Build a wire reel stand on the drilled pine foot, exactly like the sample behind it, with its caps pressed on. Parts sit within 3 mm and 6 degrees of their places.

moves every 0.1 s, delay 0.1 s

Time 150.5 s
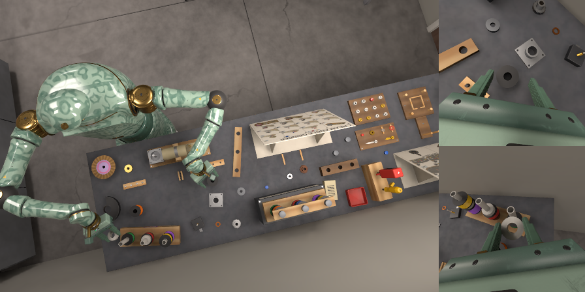C583 R382801182536575444416500446043e292752229 L491830248536585462428500431074e495771335

hold
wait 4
L499499500
hold
hold
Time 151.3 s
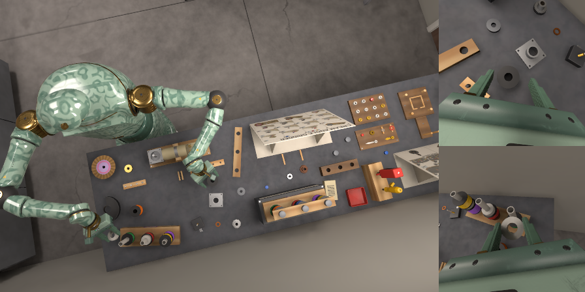C583 R382801182536575444416500446043e292752229 L491830247537585462428500430074e495771335

hold
R505502492496500498500
R511504482493500496500
R514505478492500495500
R513503479492500495500
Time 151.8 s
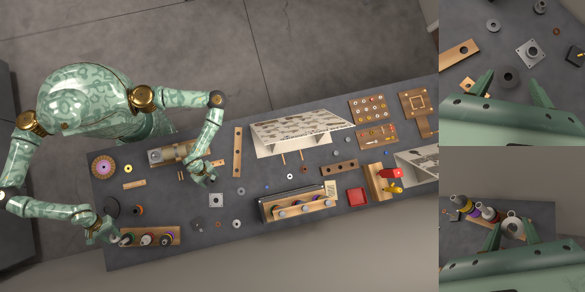C583 R384802179538571440416500446043e294754229 L491830248537585462428500430074e495771335

R508503487495500496500
R502504495
R501503498
R502502498
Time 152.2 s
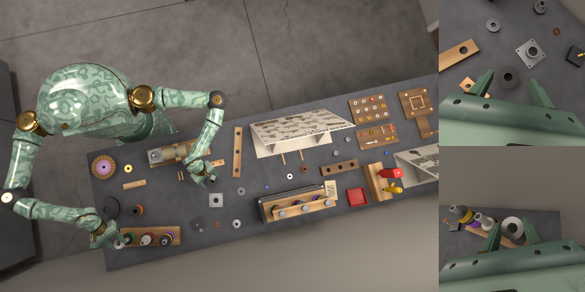C583 R388804172541564435416500447043e297759228 L491830247537585462428500430074e495771335

R502502498504500503500
R500503500509500506500
R500503501512500507500
R500503500512500507500
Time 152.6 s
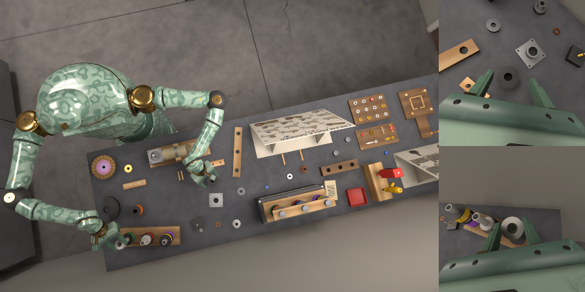C583 R389805172538570440415500447043e300758228 L491830247537585462428500430074e495771335

R500504500512500508500
R500505501511500507500
R500503501506500504500
hold
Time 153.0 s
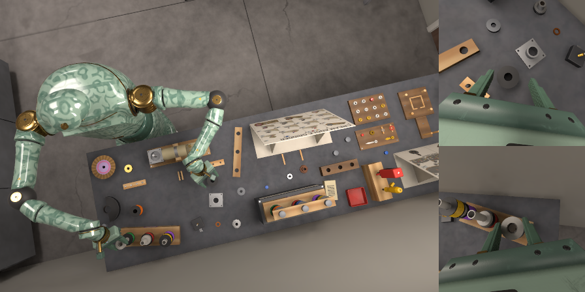C583 R389808172529584454415500447043e307757228 L491830247537585462428500430074e495771335

R499499501500500500500
hold
R500502500 L501502500
R500515500 L504513498
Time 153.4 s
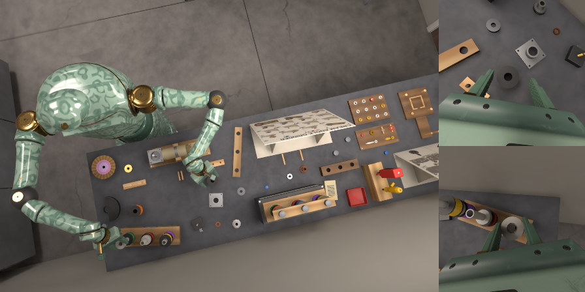C583 R389808172528585455416500446043e308757228 L491830247537585462428500430074e495771335

R500529501 L507525497
R500535501 L505529498
R500533500e501515498 L501526500
R500525501e501510499 L500517501e500501495
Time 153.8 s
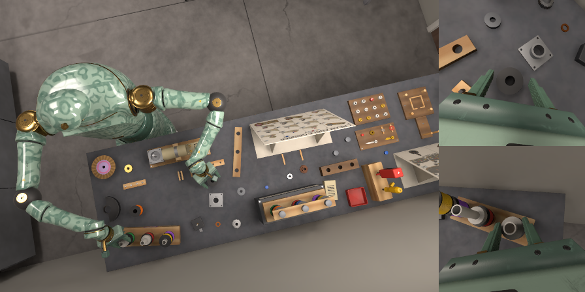C583 R389819172528585455416500446043e308763227 L493839246537585462428500430074e495773333

R499516501 L500508501
R499506501 L500502500
hold
R500501500
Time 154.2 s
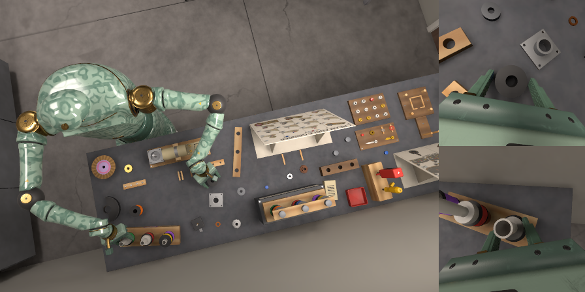C583 R389826172529584455416500446043e309766227 L493844246537585462428500431074e495774331

L499499501500500500460
L499499501500500500460
L500500500500500500460
L500500500500500500490
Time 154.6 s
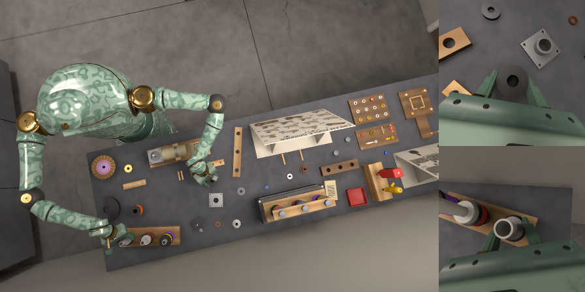C583 R389826172528585455416500446043e309766227 L493844247537585462428500431057e495774331

L500500500500500500490
L500500500500500500490
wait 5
R500501500500500500518 L500491500
R499500501 L500481500
R496494507 L499473499
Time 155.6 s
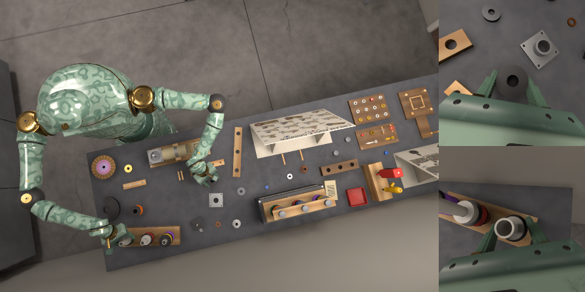C583 R389826172528585455416500446061e309766227 L493842246537585462428500431057e495774332

R491487514 L496469497499501499500
R485478523 L483467487498506499500
R482474529501499500513 L469470476498511499500
R492486528501496500500 L462474470498513499500
